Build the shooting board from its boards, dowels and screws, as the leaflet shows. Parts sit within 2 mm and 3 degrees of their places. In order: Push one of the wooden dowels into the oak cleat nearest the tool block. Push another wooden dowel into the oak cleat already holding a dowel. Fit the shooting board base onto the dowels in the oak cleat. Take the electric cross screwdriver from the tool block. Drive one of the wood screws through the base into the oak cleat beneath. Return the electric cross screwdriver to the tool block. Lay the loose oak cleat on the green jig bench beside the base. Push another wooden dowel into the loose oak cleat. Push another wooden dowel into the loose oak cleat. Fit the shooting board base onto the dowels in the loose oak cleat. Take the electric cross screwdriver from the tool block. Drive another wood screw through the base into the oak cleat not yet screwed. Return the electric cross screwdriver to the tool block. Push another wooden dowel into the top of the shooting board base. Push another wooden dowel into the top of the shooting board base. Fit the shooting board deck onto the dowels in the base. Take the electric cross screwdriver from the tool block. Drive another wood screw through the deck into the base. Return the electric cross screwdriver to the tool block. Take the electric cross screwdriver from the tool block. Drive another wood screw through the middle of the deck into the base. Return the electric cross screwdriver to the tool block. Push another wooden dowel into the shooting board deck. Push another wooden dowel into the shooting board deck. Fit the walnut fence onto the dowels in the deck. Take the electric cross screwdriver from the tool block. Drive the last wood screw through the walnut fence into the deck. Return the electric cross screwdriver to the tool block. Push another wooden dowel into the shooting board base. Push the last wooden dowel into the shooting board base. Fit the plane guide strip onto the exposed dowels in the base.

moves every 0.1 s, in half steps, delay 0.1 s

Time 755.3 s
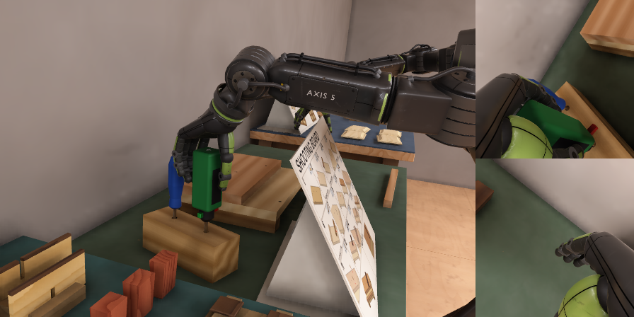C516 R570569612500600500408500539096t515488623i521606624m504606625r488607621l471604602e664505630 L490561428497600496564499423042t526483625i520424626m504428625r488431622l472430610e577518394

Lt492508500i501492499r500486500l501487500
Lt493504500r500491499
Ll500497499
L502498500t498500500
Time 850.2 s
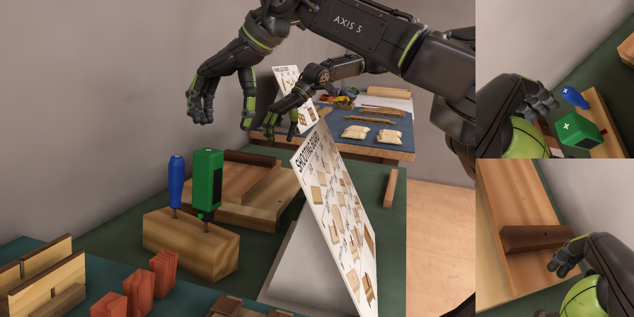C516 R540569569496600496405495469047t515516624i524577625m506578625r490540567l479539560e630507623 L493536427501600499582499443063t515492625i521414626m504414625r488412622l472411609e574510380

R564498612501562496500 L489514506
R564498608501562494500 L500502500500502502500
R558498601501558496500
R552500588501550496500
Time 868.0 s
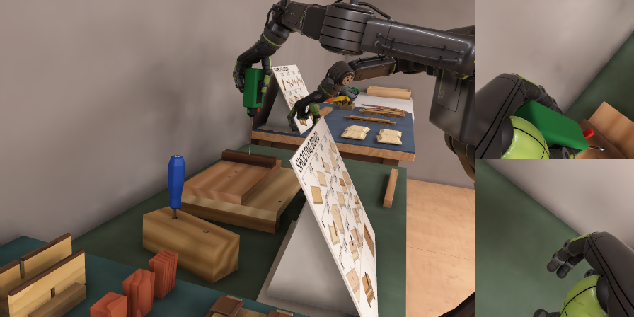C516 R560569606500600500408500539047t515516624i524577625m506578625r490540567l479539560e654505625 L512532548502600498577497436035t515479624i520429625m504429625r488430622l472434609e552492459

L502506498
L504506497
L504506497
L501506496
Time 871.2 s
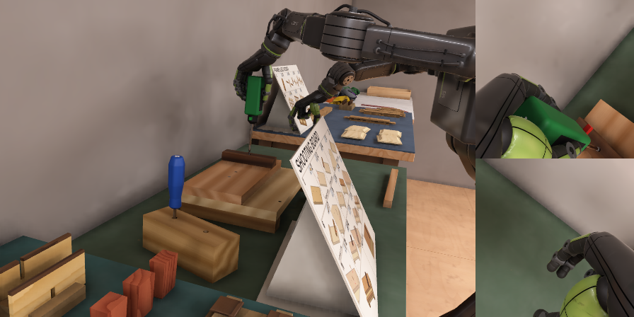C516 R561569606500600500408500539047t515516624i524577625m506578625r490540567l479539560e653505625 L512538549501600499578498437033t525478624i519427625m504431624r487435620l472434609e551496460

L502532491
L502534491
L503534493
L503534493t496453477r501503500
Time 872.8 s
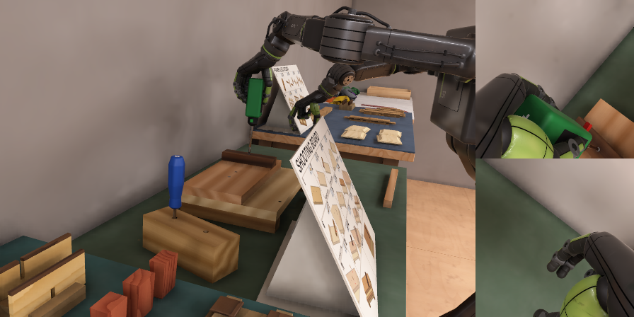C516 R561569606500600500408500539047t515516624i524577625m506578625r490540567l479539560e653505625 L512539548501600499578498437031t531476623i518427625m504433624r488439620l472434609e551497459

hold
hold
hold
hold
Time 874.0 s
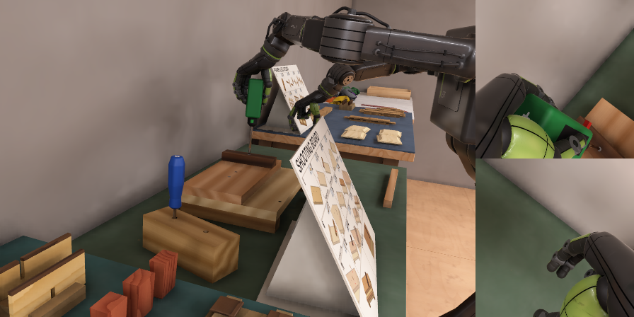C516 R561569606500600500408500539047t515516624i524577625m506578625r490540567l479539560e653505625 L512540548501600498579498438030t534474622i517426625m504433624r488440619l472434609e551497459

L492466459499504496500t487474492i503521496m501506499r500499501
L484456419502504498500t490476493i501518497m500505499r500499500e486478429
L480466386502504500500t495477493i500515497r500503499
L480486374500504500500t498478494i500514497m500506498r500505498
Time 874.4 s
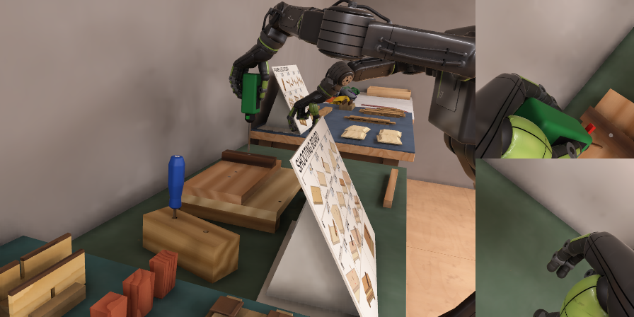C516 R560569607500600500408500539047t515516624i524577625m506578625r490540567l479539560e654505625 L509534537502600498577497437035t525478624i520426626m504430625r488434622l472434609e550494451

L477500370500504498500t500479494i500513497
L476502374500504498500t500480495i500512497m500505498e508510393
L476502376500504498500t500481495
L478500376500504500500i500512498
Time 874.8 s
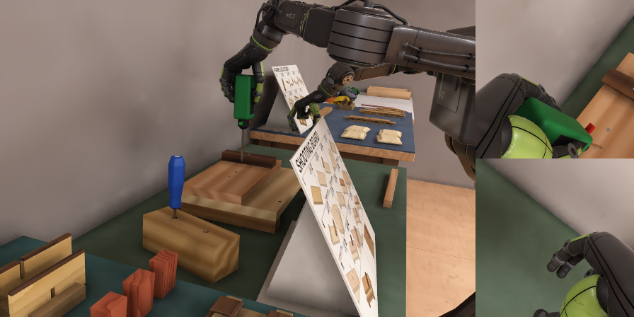C516 R560569606500600500408500539047t515516624i524577625m506578625r490540567l479539560e654505625 L503535506503600498575497434035t527478624i520427626m503431625r487436621l472434609e550496421

L479502372500504500500t499482496i500511498r501503499
L477502370e532512412
L475502370500504498500t498482496m500504499e535510420
L475502372r500503499e539510427
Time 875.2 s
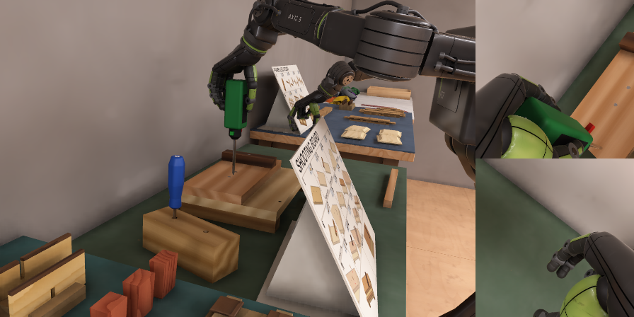C516 R560569606500600500408500539047t515516624i524577625m506578625r490540567l479539560e654505625 L499536482502600498574497432034t528478624i519426626m503431625r488436621l472434609e555499405

L476502374500502500500e540510433
L478504374498504498500e538514444
L476496374500504500500e536506452
L478506374e533508459
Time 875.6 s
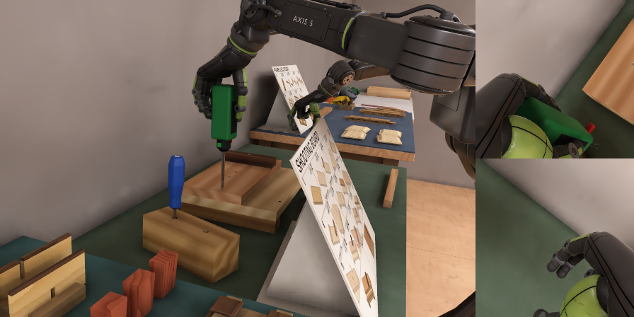C516 R560568606500600500408500539047t515516624i524577625m506578625r490540567l479539560e654505625 L494537455503600498572496430034t528478624i519426626m503431625r487436621l472434609e563501391

L480502384500502500500e527508468
L483500401e519504480
L489510435498502500500
L496518468
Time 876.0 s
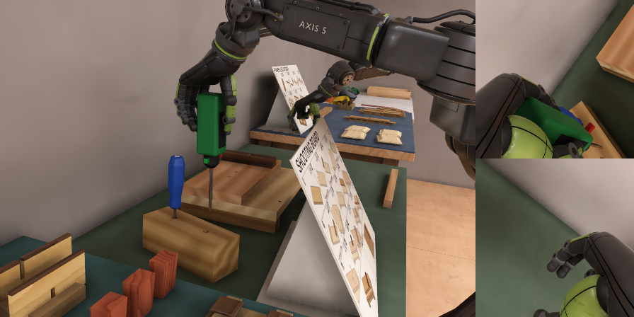C516 R560568606500600500408500539047t515516624i524577625m506578625r490540567l479539560e654505625 L489538432503600498571496429034t528478624i519426626m503431625r487436621l472434609e570503383

L500512490
L502500498500500500500
L502496500
hold
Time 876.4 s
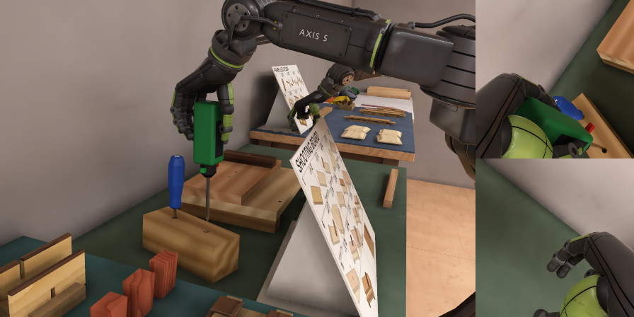C516 R560569606500600500408500539047t515516624i524577625m506578625r490540567l479539560e654505625 L489541429503600498570496429034t528478624i519426626m503431625r487436621l472434609e571504382

hold
L504498499500504500500
L504502497500506502500
L505508495501510504500
L507512493501512504500
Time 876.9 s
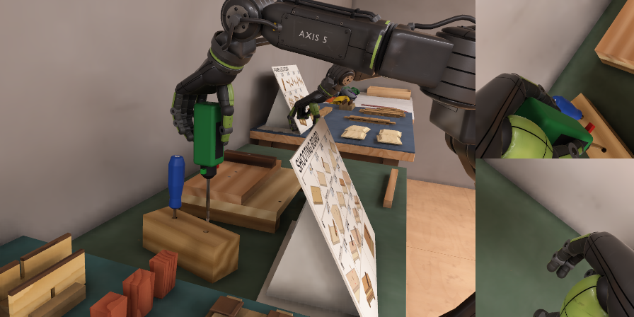C516 R560569606500600500408500539047t515516624i524577625m506578625r490540567l479539560e654505625 L489542429503600498568496427034t528478624i519426626m503431625r487436621l472434609e571504382

L507514495500510502500
L506514497
L504512499
L502510502
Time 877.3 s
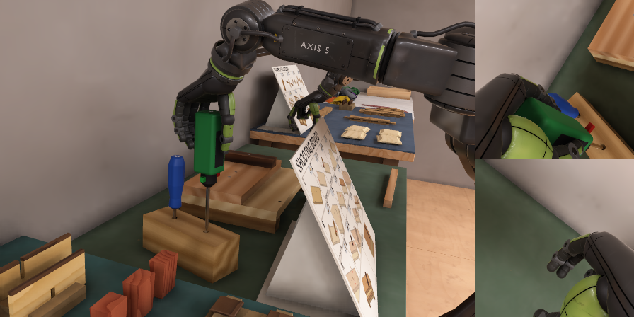C516 R560569606500600500408500539047t515516624i524577625m506578625r490540567l479539560e654505625 L490546428501600498564498423034t528478624i519426626m503431625r487436621l472434609e572506381

hold
hold
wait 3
L502496502
hold
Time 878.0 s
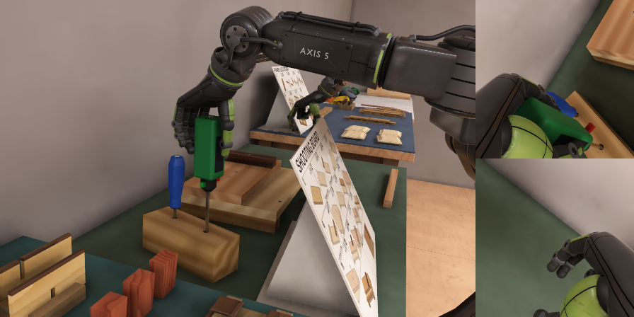C516 R560569606500600500408500539047t515516624i524577625m506578625r490540567l479539560e654505625 L490547428501600498564498423034t528478624i519426626m503431625r487436621l472434609e572507381

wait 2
L502502500
L502512500
L502526500502500502500
L502538500
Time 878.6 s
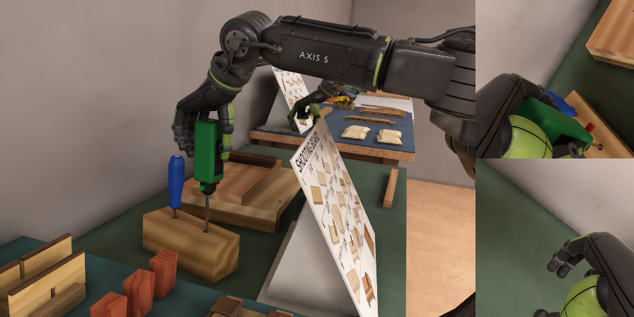C516 R560569606500600500408500539047t515516624i524577625m506578625r490540567l479539560e654505625 L489550428501600498564498423034t528478624i519426626m503431625r487436621l472434609e572507381

L502540498
L502538498
L502530500
L504518501
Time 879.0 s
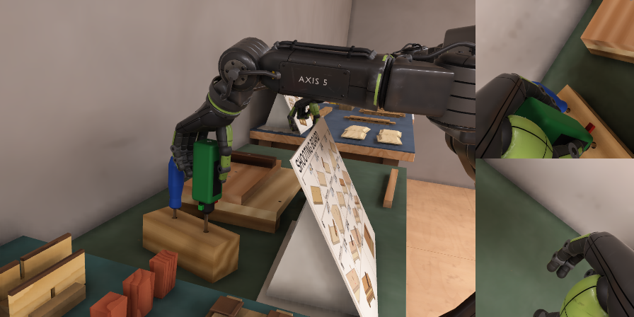C516 R560569606500600500408500539047t515516624i524577625m506578625r490540567l479539560e654505625 L489559428501600499564499423034t528478624i519426626m503431625r487436621l472434609e572511381

L504506501
L502498500
L502496500
hold
L502498500t498487498i500509499m500502500
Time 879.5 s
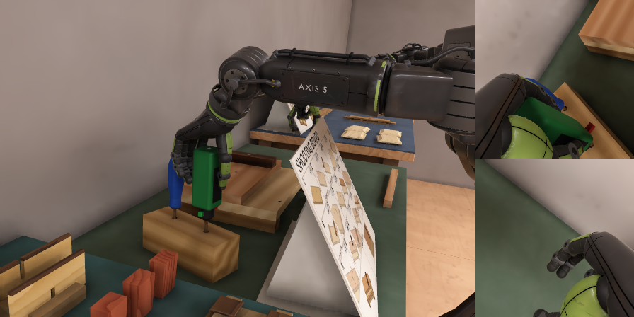C516 R560569606500600500408500539047t515516624i524577625m506578625r490540567l479539560e654505625 L489561428501600499564499423034t528478624i519426626m503431625r487436621l472434609e572512381

Lt499496500i500503500m500501500r500501500
L502496500t500501500i500499500m500499500r500499500l500499500
Lt500503500i500497500m500497500r500497500l500496500
Lt500504499i500495499m500495499r500495500l500494500
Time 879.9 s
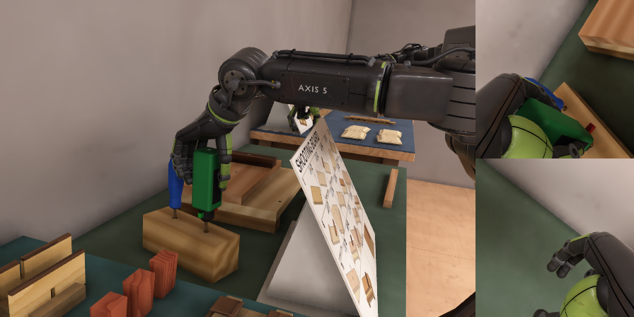C516 R560569606500600500408500539047t515516624i524577625m506578625r490540567l479539560e654505625 L489562428501600499564499423037t528480625i519426626m503430625r487436622l472433609e572512381

Lt494514500i501487500m500485500r500483500l500482501
L502498500t491511500i501491500m501487500
Lt491507500i501495500r500486500l501490499
Lt494501500l501496499
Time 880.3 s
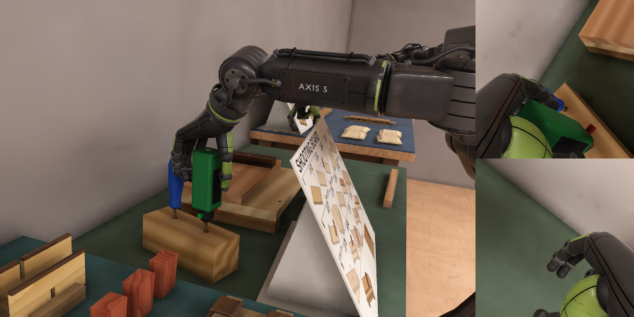C516 R560569606500600500408500539047t515516624i524577625m506578625r490540567l479539560e654505625 L489561428500600499564499423060t523491625i520414626m503417625r487421622l472416610e572512381

Lt496500500i501500500r500496500
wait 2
Lt499500500
hold
L502496500t499505500i500495500m500495500r500495500l500495499
L504480499
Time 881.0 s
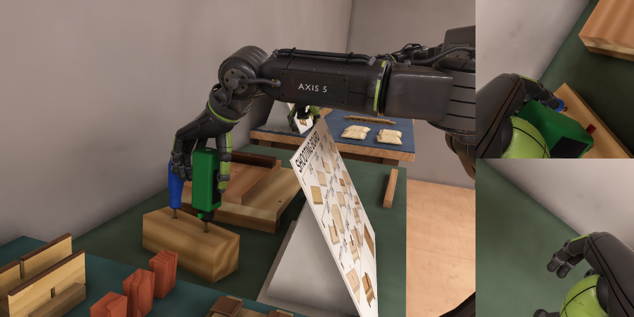C516 R560569606500600500408500539047t515516624i524577625m506578625r490540567l479539560e654505625 L489561428501600499564499423063t515492624i521414626m504414625r487414622l473412609e572512381

L504460499t500504500m500496500e500482498
L502432500e494472501
L502414498e493468503
L502418498
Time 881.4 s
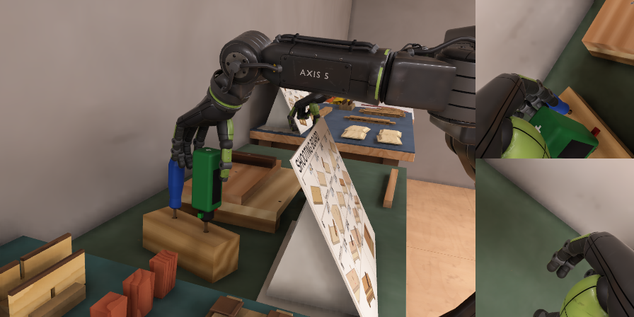C516 R560569606500600500408500539047t515516624i524577625m506578625r490540567l479539560e654505625 L489551428500600499564499423072t515497624i521409626m504410625r487409622l473407608e572507381

L502434500
L502464500500502500500
hold
hold
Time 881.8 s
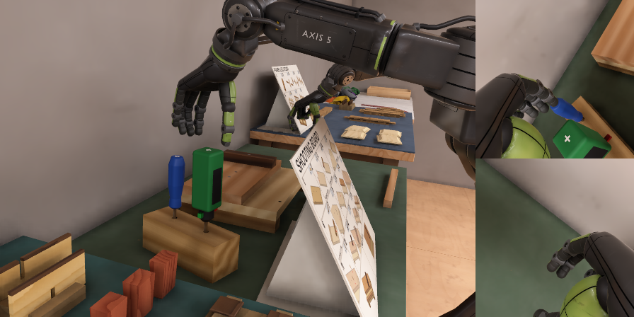C516 R560569606500600500408500539047t515516624i524577625m506578625r490540567l479539560e654505625 L490540428500600499563499423073t515497624i521409626m504410625r487409622l473407608e571504381

hold
hold
hold
L502500500
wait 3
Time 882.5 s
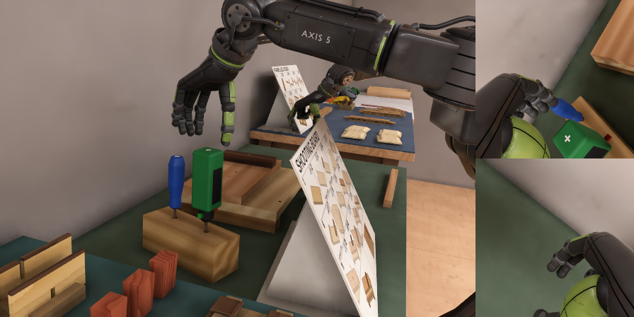C516 R560569606500600500408500539047t515516624i524577625m506578625r490540567l479539560e654505625 L489540428500600499563499422073t515497624i521409626m504410625r487409622l473407608e571505382

R502476500 L504476497500498500500
R502458491 L513456493500492500500
R498464456500494502500 L543450480500466502500
R494480414500486502500t500506500i500495500m500494500 L576456463500440502500
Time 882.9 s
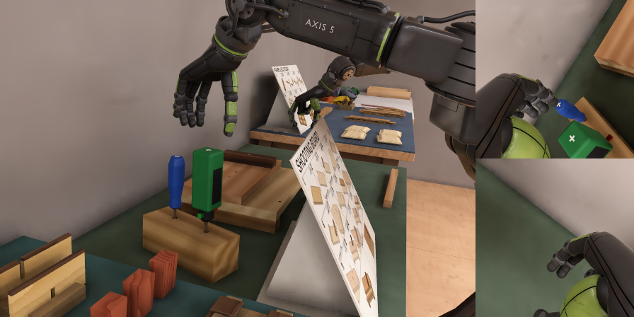C516 R560563603500600500407500537047t515516624i524577625m506578625r490540567l479539560e654505625 L493533427500600499571499430073t515497624i521409626m504410625r487409622l473407608e575502378

R493498387501482504500t500512500i500489500m500488500 L593464452500426500500
R489512382501482504500t500511500i500489500m500488500 L591468452502424500500
R487522380501480504500t500511500i500489500 L583472457502428500500
R488522382501480504500t500503500i500496500m500495500e410520487 L572476464500438500500
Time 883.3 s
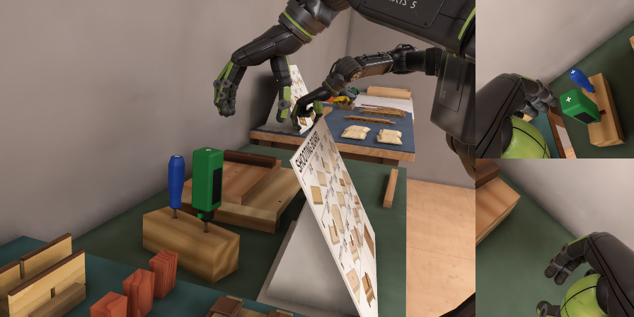C516 R558564581498600500403498526025t515527624i524567625m506566625r490540567l479539560e644506625 L510527417499600500596501471073t515497624i521409626m504410625r487409622l473407608e590501368

R491522381501482504500t500503500i500496500m500496500e402518480 L554480473500454500500
R496520383499482504500i500499500m500498500r500500499l500500499 L537486483500468498500
R504520381498482502500i500499500r500500498l500500498 L521492492500484498500
R512520384500482502500t500502500i500499500m500499500r500500499l501500500 L508496498
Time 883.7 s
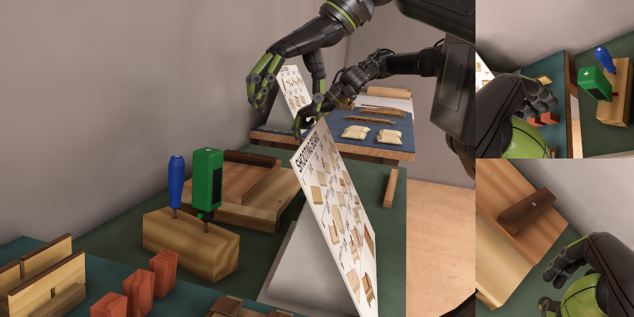C516 R556569556495600500401495512016t516530624i524562625m506562625r490540566l479539559e624511621 L520524412499600499600501502073t515497624i521409626m504410625r487409622l473407608e598501364

R520518384501482504500t500502499m500498499r500500499l500500499e406536447
R528518383501482504500t499501500m500499500r500500501l500500501e406538435
R531520386501482504500m500501500e413542427
R533520386501482504500e417544416
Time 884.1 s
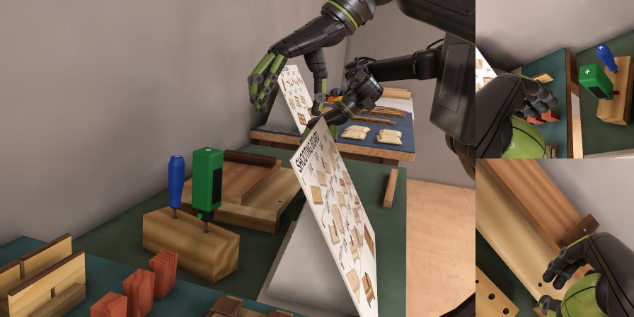C516 R561573530492600500400492499014t515532624i524561625m506561625r490540566l479539559e604519609 L520524412499600499600501502073t515497624i521409626m504410625r487409622l473407608e599501364

R531518386501484504500e423548407
R531518388501484504500e433548397
R529518397498484502500e449538404
R526516412498486502500e463530415
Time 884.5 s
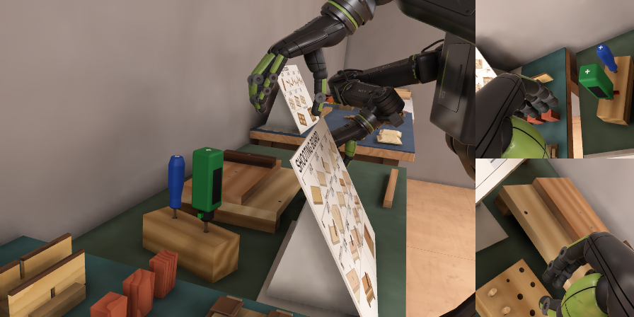C516 R568578503490599498402490485015t515532624i524561625m506562625r490540566l479539559e584531584 L520524412500600499600501502073t515497624i521409626m504410625r487409622l473407608e599500364

R516522446500492502500e481526445
R510528478e495520476
R506520497
R502506502498498500500
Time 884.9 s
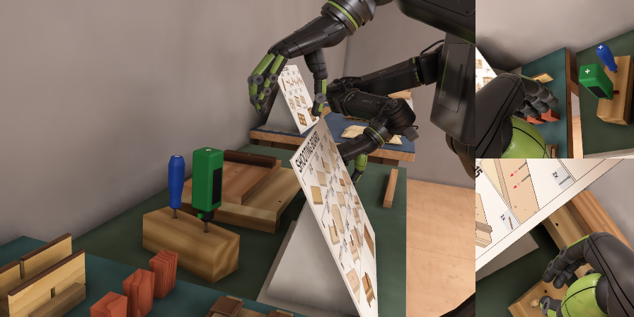C516 R570583495489599499402489482015t515532624i524561625m506562625r490540566l479539559e582535576 L520524412500600499600501502073t515497624i521409626m504410625r487409622l473407608e598501364

hold
hold
hold
hold
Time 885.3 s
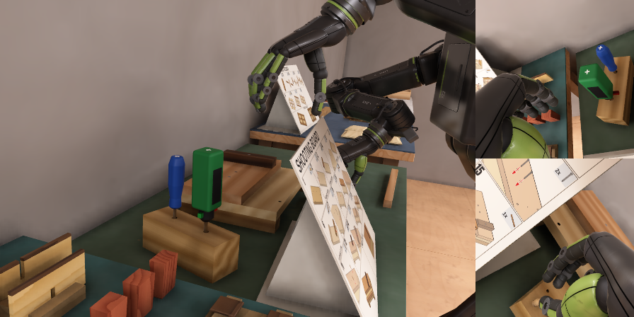C516 R570583495489599498402489481015t515532624i524561625m506562625r490540566l479539559e582535577 L520524412499600499600501502073t515497624i521409626m504410625r487409622l473407608e598501364

hold
R503498504 L505496503
hold
R503498504 L503496504
hold
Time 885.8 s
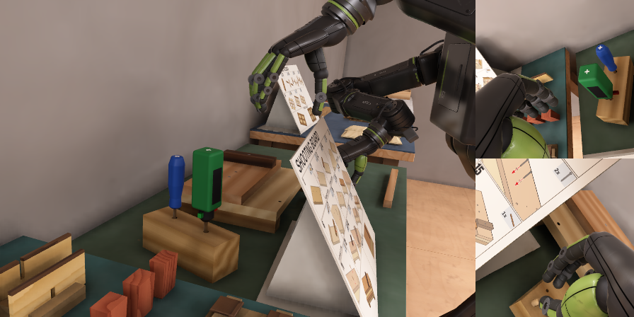C516 R570583496489599498402489481015t515532624i524561625m506562625r490540566l479539559e583535577 L520524412499600499600501502073t515497624i521409626m504410625r487409622l473407608e598500364

hold
R505514505500502500500
R510530508t500505500i500495500m500495500
R508534509500502500500
R505528505t500505500i500495500m500495500
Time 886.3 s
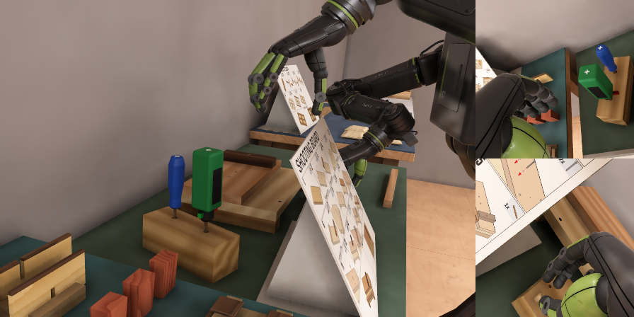C516 R571587496489599498402489482013t515533625i524560625m506561625r490540566l479539559e584537578 L520524412499600499600501502073t515497624i521409626m504410625r487409622l473407608e598500364

R502516502t500505500i500495500m500495500
Rt500505500i500495500m500495500
Rt500505500i500495500m500495500
Rt501503499i500499499m500499499r500500499
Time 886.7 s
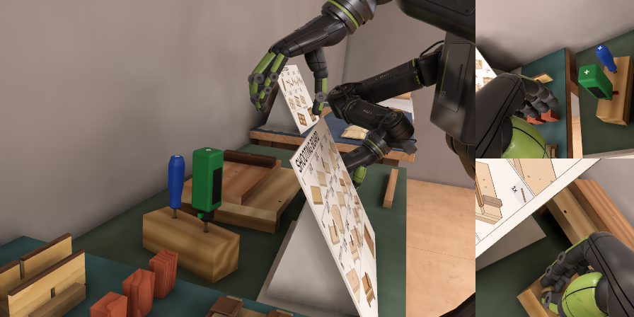C516 R571590497489599498402489482000t515538625i524553626m506554626r490540566l479539559e585539578 L520523412499600499600501502073t515497624i521409626m504410625r487409622l473407608e598500364

Rr500500498l500500499
R502502502i499500499l500500498 L502498502
Rr500501498
hold
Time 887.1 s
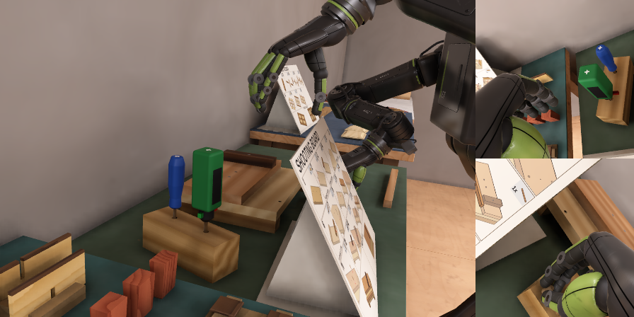C516 R571591497489599498402489482000t515539625i524553625m506554625r490540565l478539558e585539578 L520524412500600499600501502073t515497624i521409626m504410625r487409622l473407608e598500364

R502498502
R502488502
R502476500
R502466500e489482496
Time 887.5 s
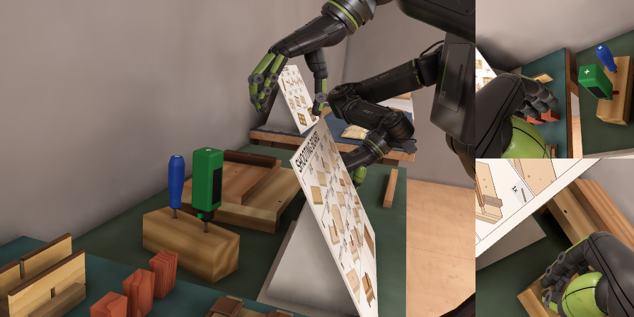C516 R571590497489599498402489482000t515539624i524554625m506554625r490541563l478539558e585539578 L520524412500600499600500502073t515497624i521409626m504410625r487409622l473407608e598501364

R498462502e487476498
R483454509500496500500e489464514
R464450515500490500500
R448460514500484500500
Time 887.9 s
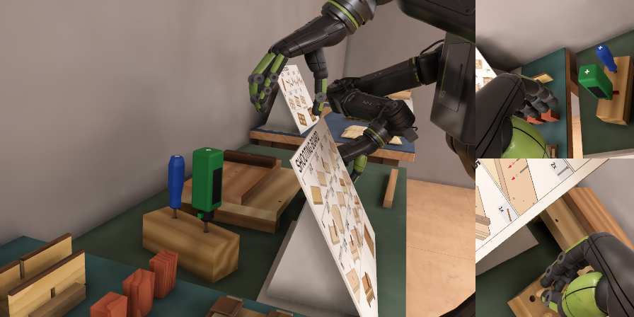C516 R570582497489599498402489481000t515539624i524554625m506554625r490541563l478539558e583534579 L520524412500600499600500502073t515497624i521409626m504410625r487409622l473407608e598500364

R440474507500482500500
R448484504498486500500
R466490503498490500500
R484494501
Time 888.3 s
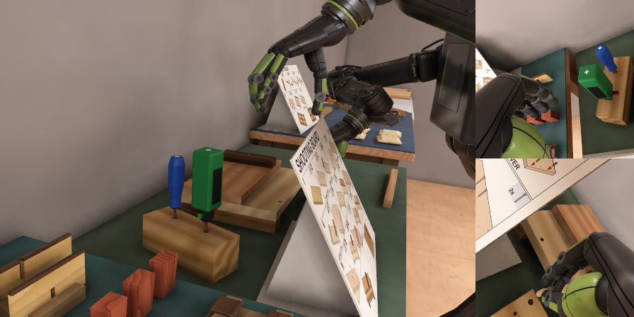C516 R558576499490599497405489470000t515539624i524554625m506554625r490541563l478539558e583526586 L520524412499600499600501502073t515497624i521409626m504410625r487409622l473407608e598500364

hold
hold
hold
R484494503498494502500e499484504
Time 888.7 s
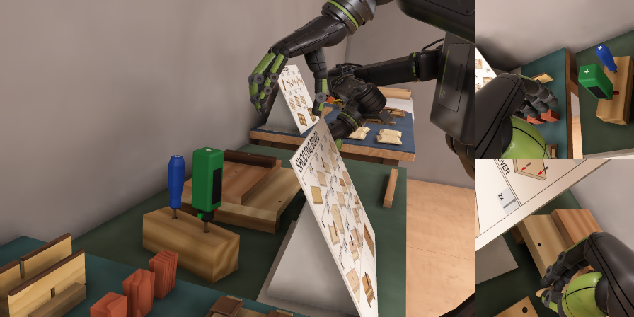C516 R556576499490599496406489468000t515539624i524554625m506554625r490541563l478539558e583525586 L520524412499600499600501502073t515497624i521409626m504410625r487409622l473407608e598500364

R462490503498488502500
R429484499500474500500
R407480493500458500500
R404478486498444502500
